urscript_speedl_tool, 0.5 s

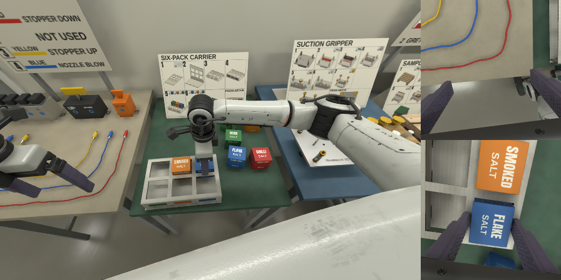R -23 510 289, 0 100 0, -10 0 100, 68. L -396 404 149, 0 100 0, 99 0 10, 128. Base. Head -15 52. Camera 576, 0 79 62, 100 0 0

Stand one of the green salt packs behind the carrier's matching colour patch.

speedl(in_tool([-0.051, 0.083, -0.080, -0.01, 0.00, 0.20]), a=5) # right
rq_move(79) # right
speedl(in_tool([0.000, 0.000, 0.000, 0.00, 0.00, 0.00]), a=5) # left
rq_move(0) # left
set_base([0.000, 0.000, 0.000])
set_head([0.00, 0.00])
